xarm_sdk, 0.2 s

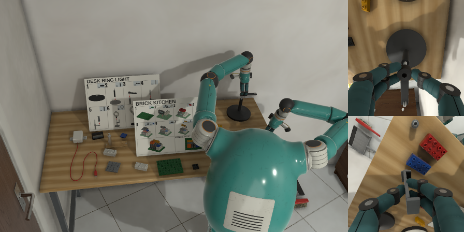R 379 -81 109, 9 18 -98, -86 51 2, 0, tips 0 -7 145, 12 8 146, -12 8 146. L 639 86 166, 0 -7 -100, 97 25 -2, 16, tips 0 17 145, 12 -16 146, -12 -17 147. Base. Camera -1043 156 1416, 73 15 -67, 22 -97 3
right.set_servo_cartesian([379.4, -81.2, 108.9, 178.9, 11.6, -120.6])
right.set_gripper_position(0)
right.move_thumb(0.0, -7.3, 144.8)
right.move_index(11.5, 8.1, 145.7)
right.move_middle(-11.5, 8.2, 145.7)
left.set_servo_cartesian([639.3, 86.3, 166.5, -179.0, 3.9, 104.3])
left.set_gripper_position(109)
left.move_thumb(0.0, 16.6, 145.2)
left.move_index(11.5, -16.1, 146.0)
left.move_middle(-11.5, -17.1, 146.8)
base.move(0.0, 0.0, 0.0)

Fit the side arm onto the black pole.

right.set_servo_cartesian([379.4, -81.1, 108.9, 178.9, 11.6, -120.6])
right.move_thumb(0.0, 17.8, 129.7)
right.move_index(11.5, -15.7, 131.9)
right.move_middle(-11.5, -15.5, 131.9)
left.set_servo_cartesian([639.2, 85.3, 163.5, -179.0, 3.9, 104.3])
left.set_gripper_position(9)
left.move_thumb(0.0, 2.2, 139.4)
left.move_index(11.5, -6.4, 142.5)
left.move_middle(-11.5, -3.7, 141.9)
base.move(-0.1, 0.0, 0.0)
